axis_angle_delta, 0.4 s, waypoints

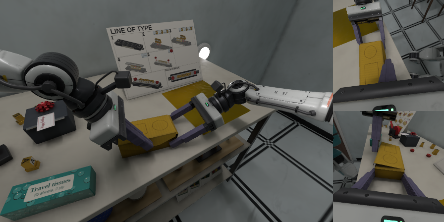R 485 -6 19, -24 85 -47, 96 27 0, 92. L 400 56 63, 13 -48 -87, -96 -28 1, 0. Base. Camera 155 1 397, 76 1 -65, 1 -100 0

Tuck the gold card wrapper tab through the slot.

right position: -0.2 0.1 0.0; rotation: 0.13 -0.10 0.99 0.9; gripper: 8.8
left position: 0.4 0.2 -0.3; rotation: -0.20 -0.91 0.35 0.4; gripper: 0.1
base: 0.0 0.0 0.0
